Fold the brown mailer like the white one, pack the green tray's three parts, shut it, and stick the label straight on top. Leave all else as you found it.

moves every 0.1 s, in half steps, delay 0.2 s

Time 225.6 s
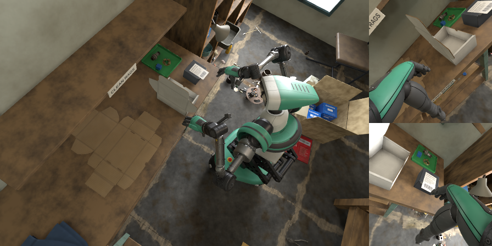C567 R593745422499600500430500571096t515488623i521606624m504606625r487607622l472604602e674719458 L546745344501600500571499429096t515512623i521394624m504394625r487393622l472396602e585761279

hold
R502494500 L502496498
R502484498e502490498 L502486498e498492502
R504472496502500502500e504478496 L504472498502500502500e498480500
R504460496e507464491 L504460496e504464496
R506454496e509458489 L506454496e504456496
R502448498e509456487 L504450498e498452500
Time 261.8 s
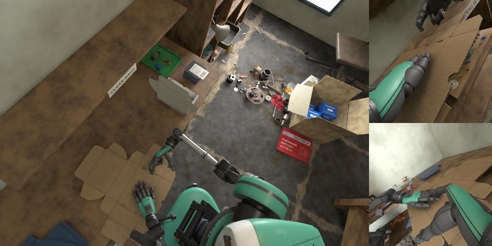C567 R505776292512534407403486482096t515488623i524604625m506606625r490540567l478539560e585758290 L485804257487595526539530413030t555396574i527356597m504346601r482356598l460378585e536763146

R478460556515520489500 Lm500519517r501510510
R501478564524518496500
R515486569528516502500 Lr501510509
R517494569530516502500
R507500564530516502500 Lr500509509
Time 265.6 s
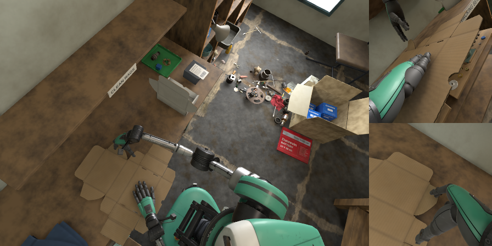C567 R453772318510594467413525544096t515488623i524604625m506606625r490540567l478539560e550730300 L485804257487595527539530413030t555396574i527357597m504346601r482356598l460378585e536763146

R503544510 Lr501505505
R500538506
R498524502 Lm501524520
R500514502 Lr501506506
R511512507500506496500 L501536492481506489500i501505506
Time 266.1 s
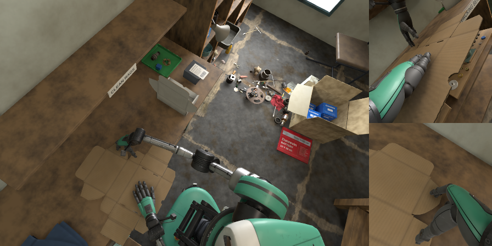C567 R454784320509594468413523544096t515488623i524604625m507606625r490540567l478539560e550733298 L485804257486595527539530413030t555396574i527357597m504346601r482355598l460378585e536763146

R519512517498512496500m499503500 L496536494481512489500m501525520
R524510522498514496500 L494538496481514489500r501505505
R524510524498514496500 L494538500481514489500i501505505
R524510526498516496500m496500501 L494538502479516490500i500505505
R522506526498514496500m496499501 L494538502477516490500i500504504
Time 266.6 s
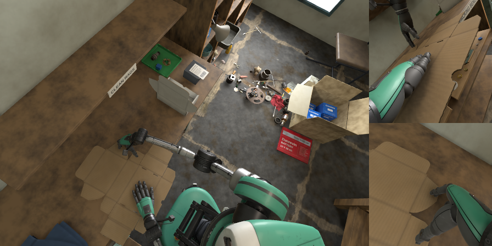C567 R456784322506595468416522550096t515488623i524604625m509608625r490540567l478539560e554735299 L484803257488595528534530411029t555396574i527357598m504347602r483357599l460378585e531762145

R516482519498508498500m498499501
R511460515496504498500m499498500 Li501503503m503523518
R515460515484504501500m501499500
R522474518470506506500 Li501503502m504522518r501502503
R528488522465506509500m501500500 Li501502502r500502502
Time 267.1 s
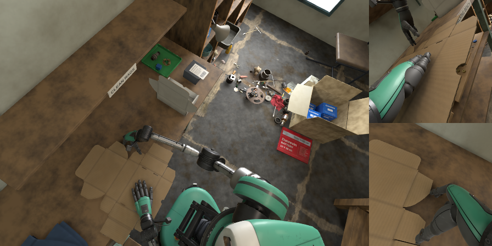C567 R462781326504594467421523557096t515488623i524604625m505607626r490540567l478539560e559738302 L482803258489595530526532409028t556396574i527358598m503348604r483357600l460378585e524761144

R528490522465504511500m501500500 Lr500501501
R530490522465506511500 L504538500m504521518
R530490520465506509500 Lm505521518
R528492522467506509500 Lr500501502
R526494520467506509500 Li500503503
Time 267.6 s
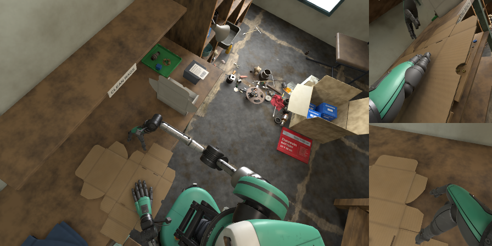C567 R470774330493579439422533552096t515488623i524604625m506606626r490540567l478539560e565740306 L482804258490595530527531409030t556396574i527357597m503347602r483356598l460378585e524761144

R523500516465506509500 Lm505522519r500502502
R519504511465506509500 Lr500504504
R513510507467508509500 Li500503504r500504503
R508514505467510509500 Li499504504r500502502
R504518502466512507500 Li499503504
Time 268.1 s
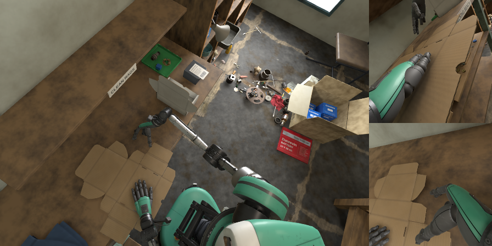C567 R476771332483555419421541545096t515488623i524604625m506606626r490540567l478539560e568741306 L482804258490595529527531409030t556396574i527356596m504346602r483355598l460378585e524761144

R502520500466512507500 Lr499502502
R502520498466510507500
R500520498468510506500 Li499504504
R498514500480506504500 Li499503504m505523519
R498508502 Li499504504r500503503
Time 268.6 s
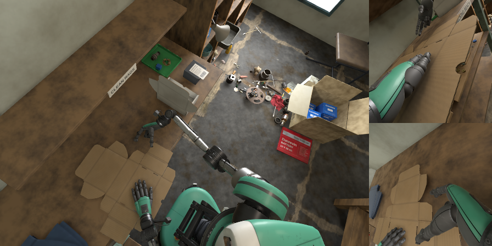C567 R477774331472530409422548540096t515488623i524604625m506606626r490540567l478539560e568742305 L482804258490595529527531409030t556396574i527356596m504346601r483355597l460378585e524761144

Li499504504
Li499504504m506523519r500503503
Lr499502502
Lm506522519
R496504506 L506536498r499502503
hold
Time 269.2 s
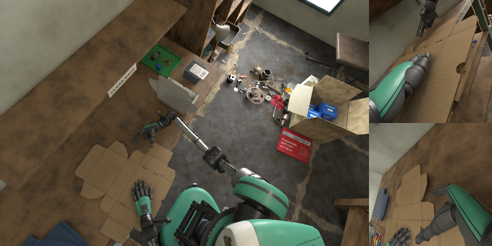C567 R477775330469522408422550538096t515488623i524604625m506606626r490540567l478539560e568742304 L482804258490595529527531409030t556396574i527357597m504347602r482356597l460378585e524761144

R496504506
hold
hold
Lm506523519
R488502495494502498500 L506518498
R469500482485504493500 L506488498
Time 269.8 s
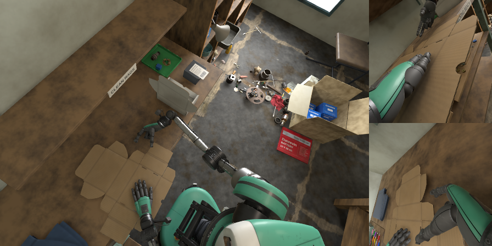C567 R477775331469522408422550538096t515488623i524604625m506606626r490540567l478539560e567742305 L482804258490595529527531409030t556396574i527356596m504346602r482355598l460378585e524761144

R454498474479504490500 L515468493479500492500
R449494470477504490500 L537456481485492493500i500500499m506519515r500499499
R464494473483504491500 L559460465490482495500i500497497m503512509r501498497
R485494485 L578466452494472496500i501497497m502504503
L588472445496468498500m497487490
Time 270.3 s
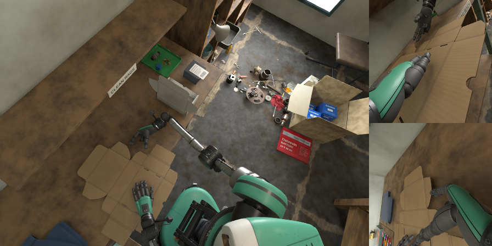C567 R468774325467510406427560532096t515488623i524604625m506606626r490540567l478539560e560738303 L487796255492597522532524408019t555396574i526360600m510365618r482357600l460378585e531761142

R500500502500500500500 L592478443496470500500m495483486
L588488441498478500500m495484486
L583502437m497491491
L568518446
L540536467
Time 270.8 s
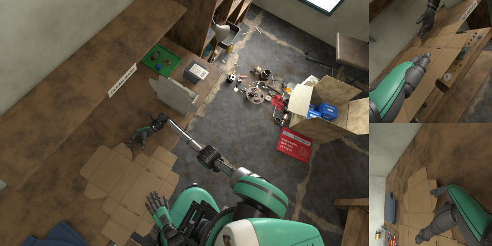C567 R467774324467509406428562531096t515488623i524604625m506606626r490540567l478539560e559737303 L507791242488598518552522417028t556396574i527357597m506351606r483356597l460378585e557755134

L515544487
L502544500
L498540502
L494538502
L494536502
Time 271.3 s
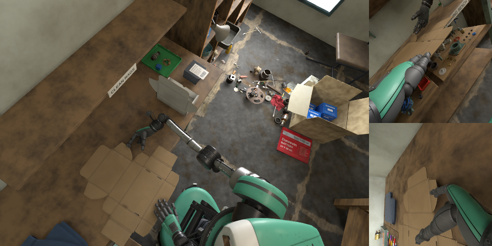C567 R467774324467509406428562531096t515488623i524604625m506606626r490540567l478539560e559737303 L517800234488598518553521418030t555396574i527357597m504347602r483356597l460378585e565747127

L494536502
L494528502
L496516502m499502503
Ri500503499 Lm499503503
hold
